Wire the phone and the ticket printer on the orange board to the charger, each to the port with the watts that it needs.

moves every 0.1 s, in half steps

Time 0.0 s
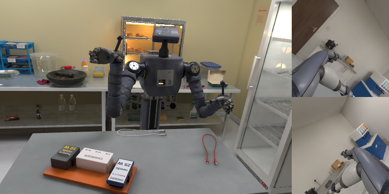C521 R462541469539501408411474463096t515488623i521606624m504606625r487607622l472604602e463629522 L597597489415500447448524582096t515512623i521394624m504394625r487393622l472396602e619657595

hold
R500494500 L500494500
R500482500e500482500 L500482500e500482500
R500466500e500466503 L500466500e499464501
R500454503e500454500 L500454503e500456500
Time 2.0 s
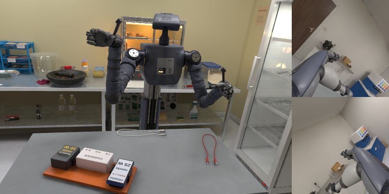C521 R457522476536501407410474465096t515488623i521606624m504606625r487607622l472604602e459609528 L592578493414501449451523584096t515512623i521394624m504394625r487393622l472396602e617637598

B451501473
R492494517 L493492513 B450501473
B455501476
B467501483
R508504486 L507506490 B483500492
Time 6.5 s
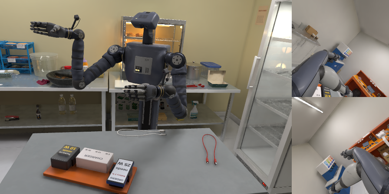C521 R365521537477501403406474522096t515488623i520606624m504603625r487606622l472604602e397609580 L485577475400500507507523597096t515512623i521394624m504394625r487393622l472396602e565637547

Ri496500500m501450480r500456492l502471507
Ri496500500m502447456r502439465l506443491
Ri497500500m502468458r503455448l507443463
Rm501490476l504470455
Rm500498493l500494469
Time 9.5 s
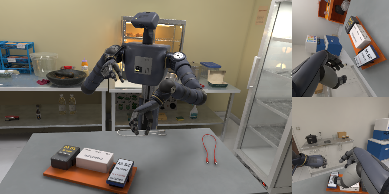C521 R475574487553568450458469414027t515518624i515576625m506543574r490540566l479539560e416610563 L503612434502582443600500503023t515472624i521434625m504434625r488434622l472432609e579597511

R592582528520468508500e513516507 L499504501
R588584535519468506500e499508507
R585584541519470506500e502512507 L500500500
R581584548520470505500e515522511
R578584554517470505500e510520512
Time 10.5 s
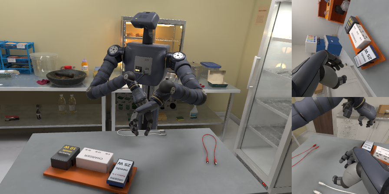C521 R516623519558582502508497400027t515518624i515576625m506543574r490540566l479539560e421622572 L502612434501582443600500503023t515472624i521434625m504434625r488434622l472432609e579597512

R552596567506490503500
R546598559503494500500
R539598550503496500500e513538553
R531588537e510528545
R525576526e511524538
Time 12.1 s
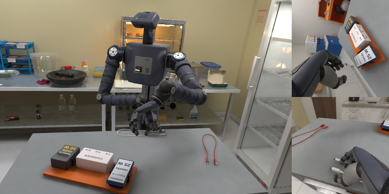C521 R534663532557582505509500400018t515523624i515570626m506543574r490540566l479539560e433638592 L503612434501582443600500503023t515472624i521434625m504434625r488434622l472432609e579597512

R506518500t500504500i500495500
Rt500504500i500495500
R501502501t499504500i500495500
Rt499504500i500494500
Rt499505500i500494500
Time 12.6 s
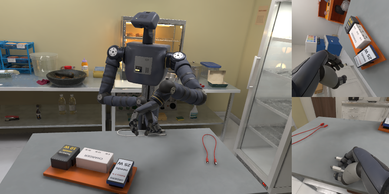C521 R535665532557582505508500400009t516529625i515562626m506543574r490540566l479539560e434639593 L502612434501582443600500503023t515472624i521434625m504434625r488434622l472432609e579597512

Rt499505500i500494500
Rt499505500i501494500
Rt499505500i501494500
Rt499506499i501494499
Ri501494498
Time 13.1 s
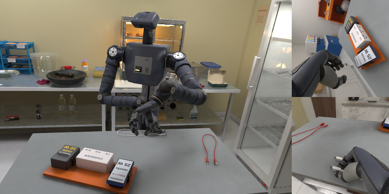C521 R535665533557582505508500400000t516534625i516555626m506543574r490540566l479539560e434639593 L502612434501582443600500503023t515472624i521434625m504434625r488434622l472432609e579597512

Rt500514495i502486494m500500498r500500497l500500498
Rt501522491i504479490m500500497
Rt501521492i504481491m500500497r500500497l501500497
Rt500513495i502488495m500500497r500500497
Rt500510497i502490496m500500497r500500497l501501498
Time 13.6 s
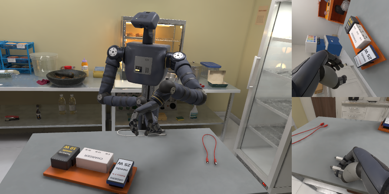C521 R535665532557582505508500400000t516535624i516554626m506544571r490540562l479539557e434639593 L502612434501582443600500503023t515472624i521434625m504434625r488434622l472432609e579597512

R500494500m500500497r500500497l500500498
R500466497499500499500m500500497r500500497l500500498
R500432492496500496500m500500497l500500498e496490475
R498402479490500490500m500500497r500501497l500501498e490484466
R494382462482500484500e492484468
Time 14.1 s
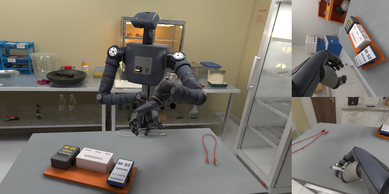C521 R535652530560580501508496400000t516535624i517554625m506544566r491540558l479540553e433637589 L502612434501582443600500503023t515472624i521434625m504434625r488434622l472432609e579597512

R493382437481506479500m500501498l500501498e500484465
R491396413486514476500m500501498r499501499e510482457
R490416390500520473500l500501499e524478451
R490436376516524471500r499501499e536476446
R490454373528528466500t501512496i502488496r500502499e545472446
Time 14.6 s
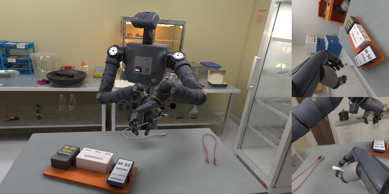C521 R533625504576564488492492401000t516535624i517554625m506545563r490542556l478542551e438631576 L502612434501582443600500503023t515472624i521434625m504434625r488434622l472432609e579597512

R490468379537528463500t501514495i502486495e527458438
R487482403541526462500t501516494i502484493e501448438
R480494427541526462500t501518494i503481492e484456452
R470506456542524460500t502520493i504480491e487482482
R458516477542522460500t502522491i504478489
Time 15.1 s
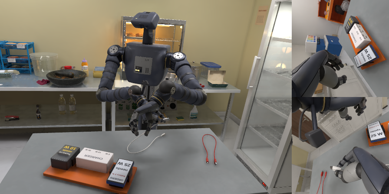C521 R529620480592538488473536411000t516536624i516554626m506545563r490543556l478542551e439621563 L502612434502582443600500503023t515472624i521434625m504434625r488434622l472432609e579598512

R438530494544522462500
R414544502543524463500t502515495i503484494 L497500503
R391554505543528466500t501509497i501490496m500501499 L475508507
R376562507541530467500i500489496e434520556 L451516512
R369562509539530470500e424508552 L430524517
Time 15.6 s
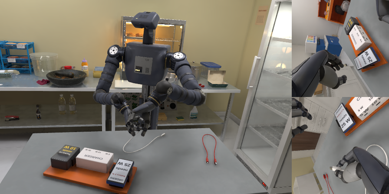C521 R504631479596512474474577441000t516535624i517554626m506546562r490543556l478542551e429629576 L497614436501582443600500503023t515472624i521434625m504434625r488434622l472432609e576598511

R366562506539532473500t502510497e450514554 L417530519
R370560502539534473500e469516551 L416532520
R378558499537536472500e475510542 L420532521
R392550493534536472500e480506530 L424534520
R408542491532536472500t501512496i502487495e489504520 L428536518
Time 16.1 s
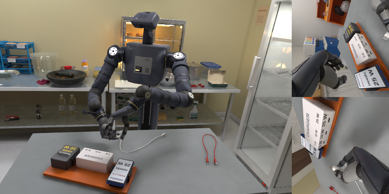C521 R469647478584502446485597480000t517535624i516554626m506546562r490543556l478542551e419632588 L475623441502582443600500503023t515472624i521434625m504434625r488434622l472432609e560602511

R422534487527534476500t501515495i503485494 L433536517
R430528484523532481500t501517494i503482492 L438536516
R436526478518526487500t501514495i502485494 L445536515
R440524474512518492500t501510497i498489495 L451536512
R452520469507510496500t503510497 L458536510
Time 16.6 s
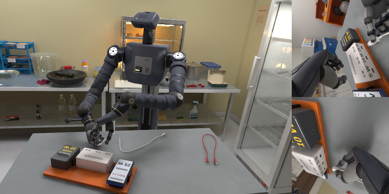C521 R449655472567502426499600502000t515535624i516554626m506546562r490543556l478542551e418631588 L458633445502582443600500503023t515472624i521434625m504434625r488434622l472432609e547605513

R462518467504506498500i502490496 L464534510
R476512473 L471534508500502500500
R489508479 L475534507
R497504489 L482532505
L486530503
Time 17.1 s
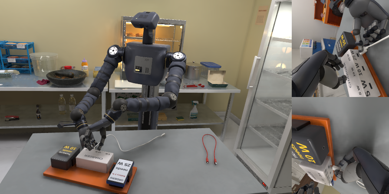C521 R443658466566502425500600503000t517535624i517554625m507546562r490543556l478542551e419628581 L450642447501582443600500502023t515472624i521434625m504434625r488434622l472432609e540606516

R500498500 L492526503
L494522503
L499518501
L501520501
L503520500i501498501
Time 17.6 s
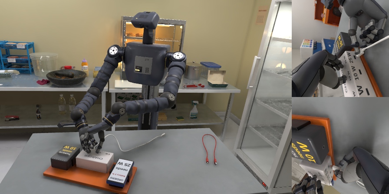C521 R443658466565502424500600503000t517535624i517554625m507546562r490543556l478542551e419628581 L449646447500582442600501502022t515472624i520436624m504434625r488434622l472432609e538607517

hold
Li502496502
hold
Li502495502
Li502494502
R497502494 Li503494502
R497504494
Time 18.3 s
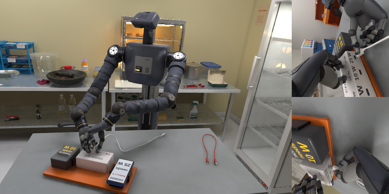C521 R443658466565502424500600503000t517535624i517554625m507546562r490543556l478542551e419628581 L449646447500581442600502502021t515472624i521437625m504434625r488434622l472432609e538608517

Li503493502
hold
Li503492502
hold
R498502496499498501500t500510497 Li502491502
R498502493496496504500
R500502492493494507500
